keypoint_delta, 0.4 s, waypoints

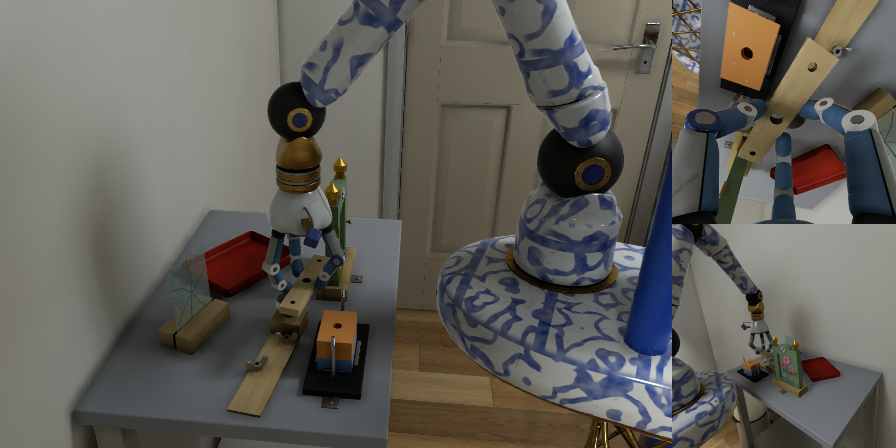R -52 492 787, 0 100 1, -96 -1 28, 36, tips 0 -28 147, 22 12 146, -22 12 145. Base. Camera 608, 0 46 89, 100 0 0

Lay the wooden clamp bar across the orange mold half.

R543504458489499509516500488t500507498i496495498m501495499
